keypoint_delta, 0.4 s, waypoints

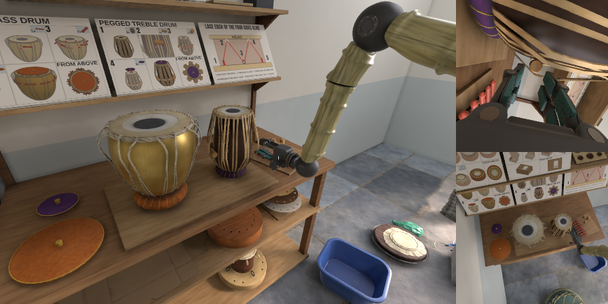R 156 453 933, -66 1 75, -1 -100 1, 38. Base. Camera 581, 0 46 89, 100 -1 0

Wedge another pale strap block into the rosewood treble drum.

R562475510511532495507533512 B500500500
